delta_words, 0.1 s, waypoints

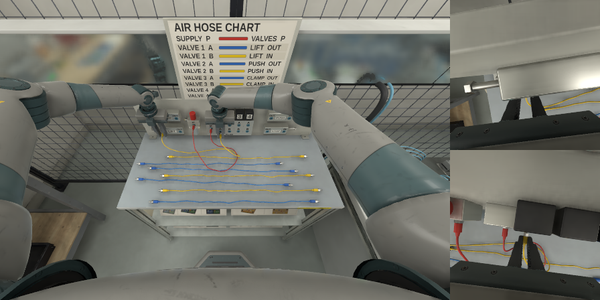R -22 655 588, 0 99 13, 100 0 0, 11. L -329 657 600, 0 99 12, 100 0 0, 21. Base. Head 0 53. Camera 736, 0 80 60, 100 0 0

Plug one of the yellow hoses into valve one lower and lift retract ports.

R left 1 up 1 away 26 tipaway 0 close 11 L near 1 tipaway 0 B500500500 E500498
